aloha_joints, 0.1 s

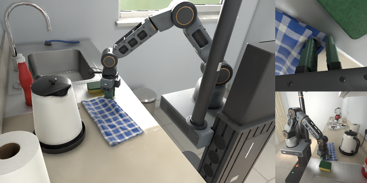R joints -68 34 98 0 48 17, 240 447 17, 0 0 -100, 78 -63 0, 18. Torso joints 500. Camera -525 713 557, 74 -40 -54, -44 -90 7
[-1.188, 0.598, 1.703, -0.004, 0.838, 0.304, 0.19, 0.500]

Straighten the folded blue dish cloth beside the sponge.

[-1.189, 0.599, 1.703, -0.004, 0.838, 0.304, 0.00, 0.500]
